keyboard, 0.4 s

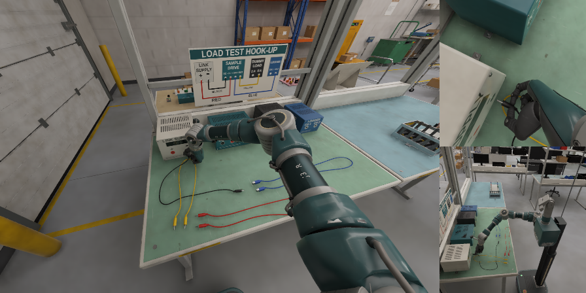R -169 563 533, -73 67 11, 67 70 23, 0, tips 21 36 106, 23 56 108, 7 46 62, -10 43 56, -22 41 51. Base. Head -16 42. Camera 604, 0 67 74, 100 0 0

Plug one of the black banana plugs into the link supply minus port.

> f4 k4 q1 l1 thumb 0 -2 2 index 0 4 3
